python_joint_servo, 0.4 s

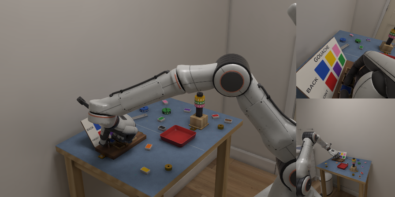R joints -40 31 84 -72 86 121, 669 283 24, 41 7 -91, 18 -98 1, 4, tips 24 46 155, 26 81 157, 9 62 94, -14 59 84, -31 58 76. Torso joints 340. Camera -340 874 739, 72 -56 -42, -62 -78 -3
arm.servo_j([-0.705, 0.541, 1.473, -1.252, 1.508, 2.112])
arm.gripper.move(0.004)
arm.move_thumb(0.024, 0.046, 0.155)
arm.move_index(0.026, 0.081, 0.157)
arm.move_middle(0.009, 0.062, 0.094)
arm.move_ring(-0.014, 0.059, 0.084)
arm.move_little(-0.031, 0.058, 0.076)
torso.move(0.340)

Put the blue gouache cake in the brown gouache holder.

arm.servo_j([-0.705, 0.538, 1.471, -1.252, 1.512, 2.106])
arm.move_thumb(0.024, 0.045, 0.155)
arm.move_index(0.026, 0.082, 0.157)
arm.move_middle(0.009, 0.062, 0.095)
arm.move_ring(-0.014, 0.059, 0.085)
arm.move_little(-0.030, 0.058, 0.076)
